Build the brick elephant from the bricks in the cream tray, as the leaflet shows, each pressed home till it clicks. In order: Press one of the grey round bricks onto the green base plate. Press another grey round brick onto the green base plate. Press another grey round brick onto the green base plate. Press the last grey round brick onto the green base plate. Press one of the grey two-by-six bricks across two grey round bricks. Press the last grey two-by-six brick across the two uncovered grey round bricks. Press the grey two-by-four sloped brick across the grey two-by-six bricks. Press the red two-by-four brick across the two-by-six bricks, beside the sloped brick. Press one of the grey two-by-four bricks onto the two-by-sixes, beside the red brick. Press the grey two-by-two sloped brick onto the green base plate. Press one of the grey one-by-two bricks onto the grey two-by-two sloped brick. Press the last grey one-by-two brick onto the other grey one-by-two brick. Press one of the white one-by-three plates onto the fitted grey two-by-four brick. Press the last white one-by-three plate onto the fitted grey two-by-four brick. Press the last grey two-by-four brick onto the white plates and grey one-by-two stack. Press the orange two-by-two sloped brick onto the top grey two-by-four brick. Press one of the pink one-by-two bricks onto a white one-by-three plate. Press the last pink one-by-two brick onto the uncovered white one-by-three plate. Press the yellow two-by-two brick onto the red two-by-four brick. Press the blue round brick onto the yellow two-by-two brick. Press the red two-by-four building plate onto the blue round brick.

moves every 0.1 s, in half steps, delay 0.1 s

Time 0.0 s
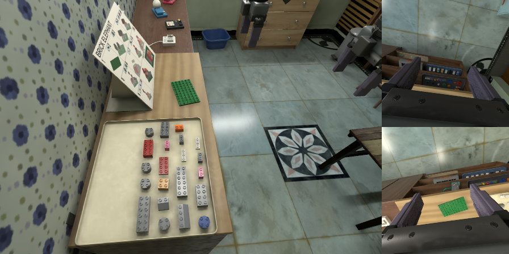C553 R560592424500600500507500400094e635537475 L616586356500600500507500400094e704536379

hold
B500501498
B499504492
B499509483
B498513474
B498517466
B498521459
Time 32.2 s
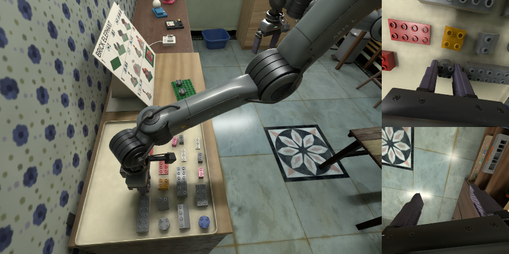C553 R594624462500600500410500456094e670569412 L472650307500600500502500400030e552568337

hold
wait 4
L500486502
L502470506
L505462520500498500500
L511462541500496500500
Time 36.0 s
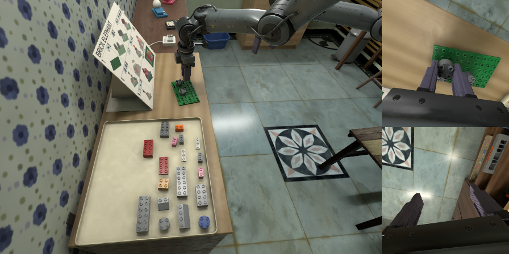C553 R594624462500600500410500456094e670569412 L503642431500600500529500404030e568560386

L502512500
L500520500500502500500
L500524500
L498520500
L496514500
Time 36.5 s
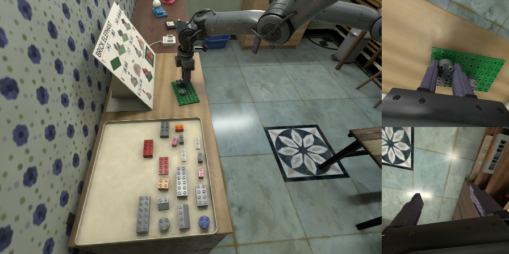C553 R594624462500600500410500456094e670569412 L504647431500600500527500404030e567559387

L496508500
L498506500
L500506500
L500506500
hold
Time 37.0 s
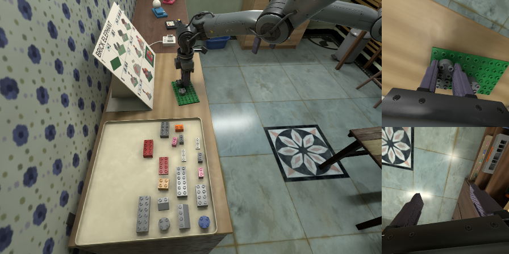C553 R594624462500600500410500456094e670569412 L503649431500600500527500404030e566559387

hold
L502504498
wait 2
L502510498
L502514498
L504516498
hold
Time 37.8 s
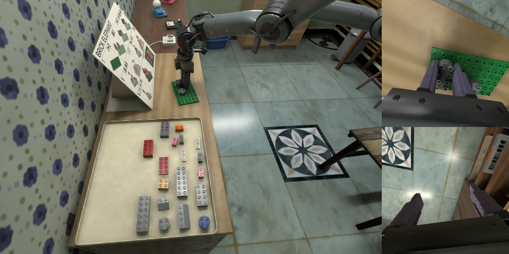C553 R594624462500600500410500456094e670569412 L503650431500600500527500404030e566558387

L504510498
L502504498
L502502498
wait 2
L502502498500500500510
L502502498500500500507
hold
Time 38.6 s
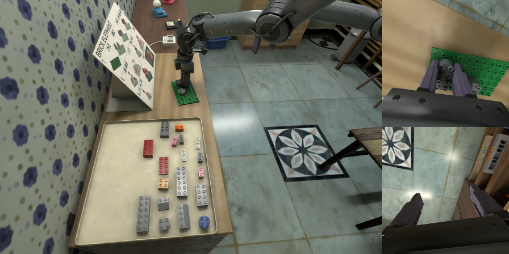C553 R594624462500600500410500456094e670569412 L503650431500600500527500404030e566559387

hold
hold
L500500500
hold
hold
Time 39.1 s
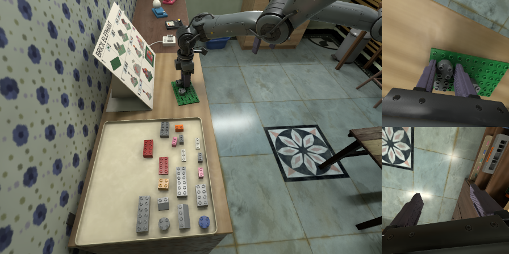C553 R594624462500600500410500456094e670569412 L503650431500600500527500404037e566559387

hold
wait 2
L500484498
L499468490
L498468466
L495476434498502500500
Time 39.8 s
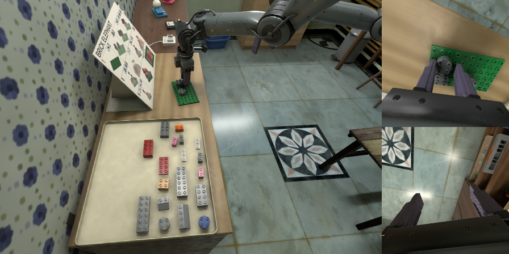C553 R594624462500600500410500456094e670569412 L503645429500600501527501404037e567560386

L491488400
L489496378500504500500
L489500370
L489502368500502500500
L489502368500502500500
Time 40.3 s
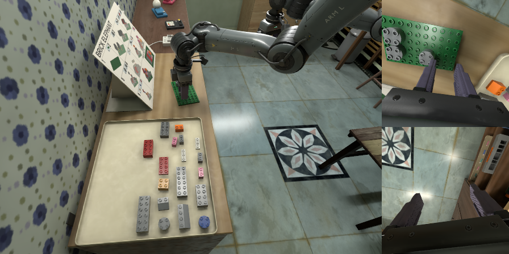C553 R595624462500600500410500456094e670569412 L500643400500600500525500403037e573570368

L489502368500504500500
L489502368
L489502370498502498500
L489502370498504498500
L489500368
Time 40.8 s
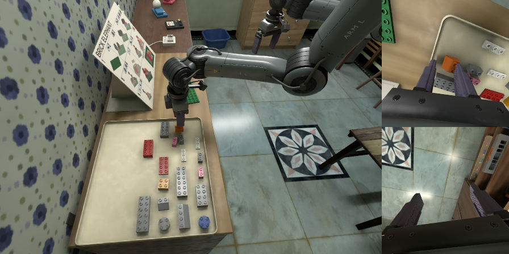C553 R594624462500600500410500456094e670569412 L497643360500600500521500402037e579575349

L489500368500502500500
L489502370500502500500
L489502370500504502500
L489500370
L489500370498502500500
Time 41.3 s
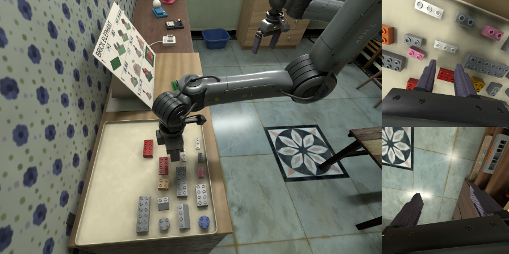C553 R594624462500600500410500456094e670569412 L494643327500600501519501402037e579575345

L487500371498502500500
L489500368498504500500
L489500370
L489500378500502500500
L491500396
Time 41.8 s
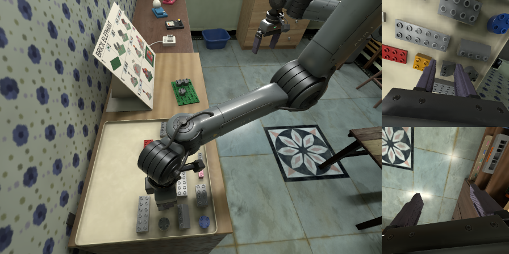C553 R595624462500600500410500456094e670569412 L491644292500600500516500401037e568573336

L493500430
L497500464498502500500
L499500486
hold
L500500500
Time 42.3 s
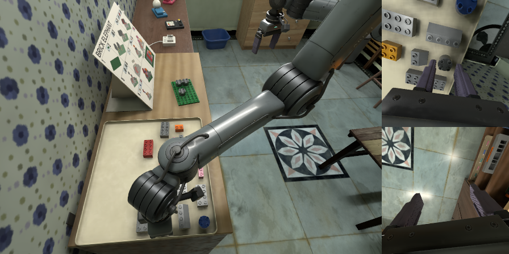C553 R595624462500600500410500456094e670569412 L490644278500600500515500401037e561571329

hold
hold
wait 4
L500508500
L500518500
L500524500
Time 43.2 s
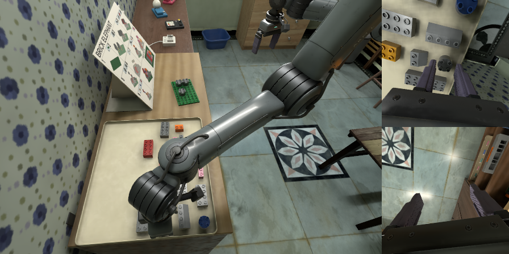C553 R594624462500600500410500456094e670569412 L490645278500600500515500401037e561571329

L500528500
L498522500
L498512500
L500504500
hold
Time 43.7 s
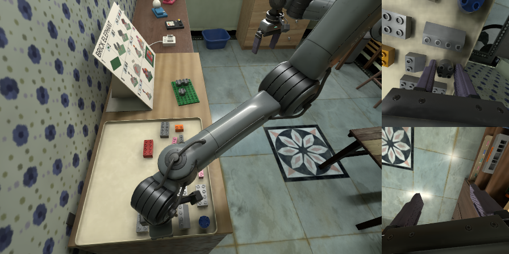C553 R594624462500600500410500456094e670569412 L490650278500600500515500401037e559570329

hold
L500500500500500500463
hold
hold
hold
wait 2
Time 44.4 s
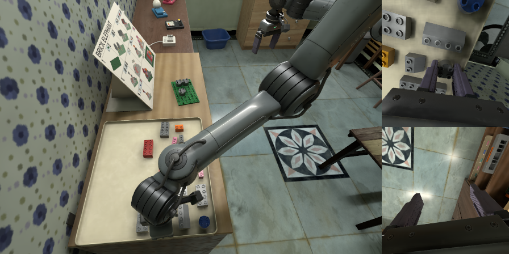C553 R594624462500600500410500456094e670569412 L490650278500600500515500401030e559570329

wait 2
L500482500
L500466506
L504462526
L508466554500498500500
L512480587
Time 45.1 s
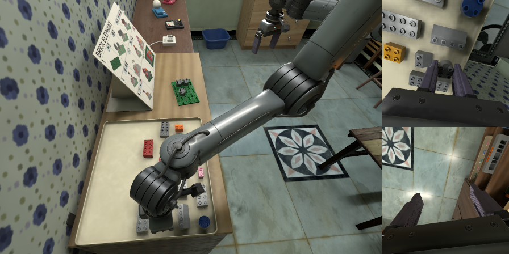C553 R594624461500600500410500456094e670569412 L490643282500600500515500401030e562571330

L516494615502498500500
L517502629502496500500
L518502633500496500500e545508535
L518500633500496500500
L518500633
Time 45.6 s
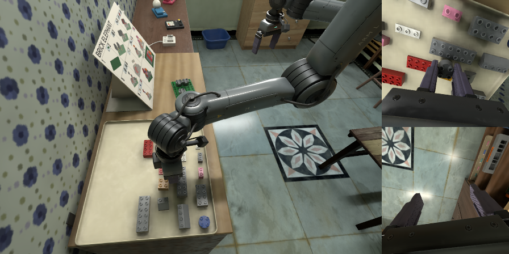C553 R594624462500600500410500456094e670569412 L495641319499600500519500402030e578575342

L519500631502498498500
L517500631502496498500
L516500633500496500500
L517500631500496500500
L519498631
